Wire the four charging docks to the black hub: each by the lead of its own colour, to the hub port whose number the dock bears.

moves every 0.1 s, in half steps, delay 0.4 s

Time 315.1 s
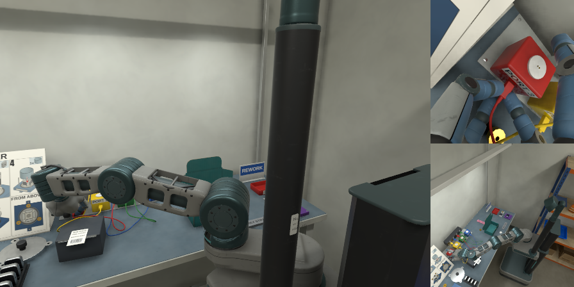C516 R367627459480579558591493540005t500490656i594500658m500514658r476500657e443568397

R499494508494500515500
R499496508496500511500
R497498507
R497500507503500497500
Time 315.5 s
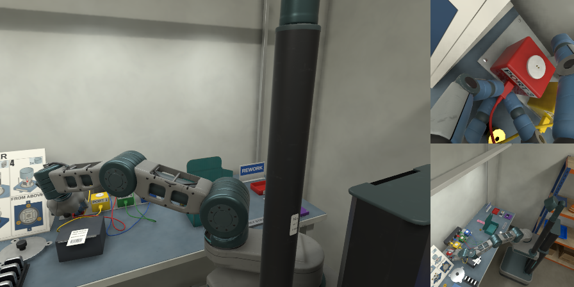C516 R367627459477579557591497541005t500490656i594500658m500514658r476500657e444561398

R495502507506498490500
R492502510509500488500
R495502509506500490500
R495498509503500499500
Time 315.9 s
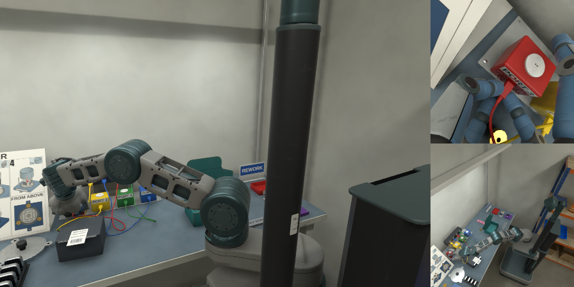C516 R368627459474579555591502541005t500490656i594500658m500514658r476500657e447555400

R497498507499500508500
hold
R497498507498498506500
hold
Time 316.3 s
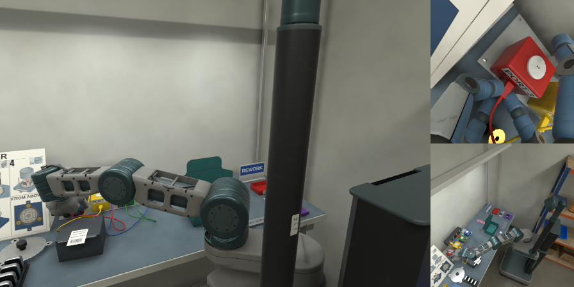C516 R367627459480579558591494540005t500490656i594500658m500514658r476500657e443566397

hold
R499498502502500501500
R501498498
R501498496
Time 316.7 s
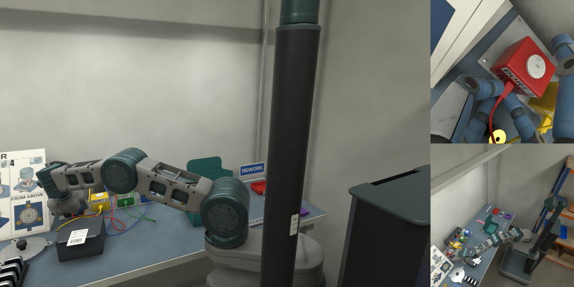C516 R367627459476579556591498541005t500490656i594500658m500514658r476500657e445559399

R502498494
hold
hold
Rt500515490m500466474r499500501
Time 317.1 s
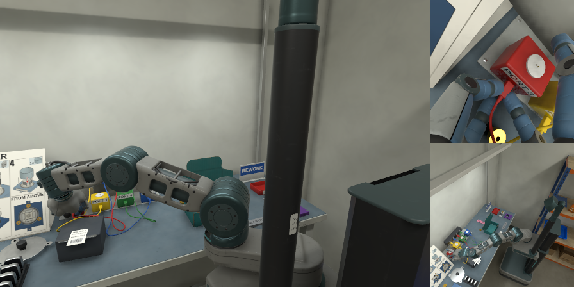C516 R368627459476579557591498540005t500490656i594500658m500514658r476500657e445558398

R502498494t500490500m500508499
Rt500487500m500509500
Rt500487499m500509500
Rt500494500m500510501
Rt500503501m500503501
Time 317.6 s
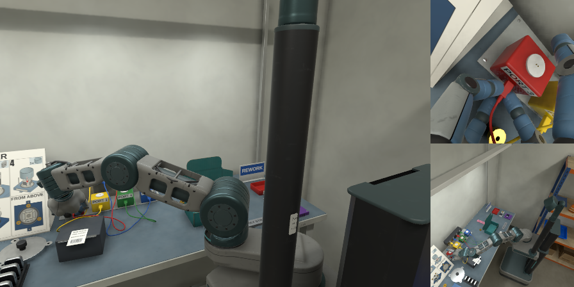C516 R368627459476579557591498541006t500489656i594500658m500514658r476500657e446557398

R501500503t500506501m500500501
Rt500505501m500498500
hold
R500500500
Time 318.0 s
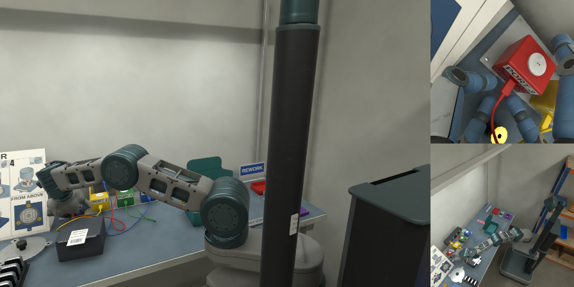C516 R368627458476579557591498541027t500476656i594500658m500522657r475500658e446557398

hold
hold
R505496487494500498500
R509492476491500496500
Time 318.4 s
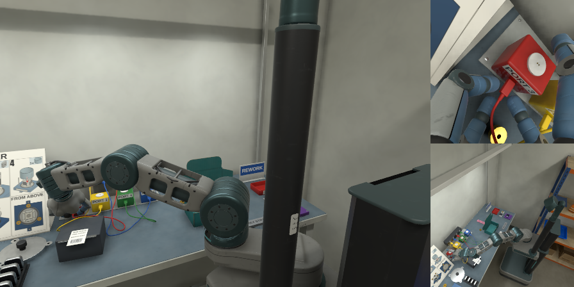C516 R368627458476579557591498541022t500482657i594500658m500522657r475500658e446557398

R512478468
R514464469
R512450475
R511440483
R509426488r500500499
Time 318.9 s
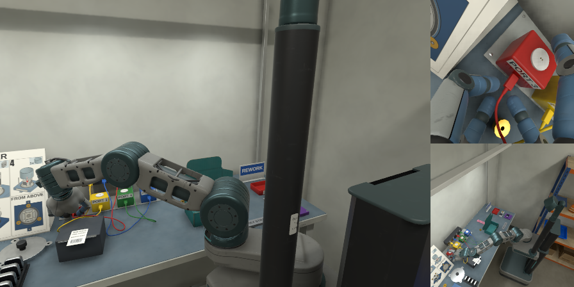C516 R369625454477581554591498541021t500482657i594500658m500522657r475500658e447553397

R510418497
R510416502
R508420501
R504438500r500500501
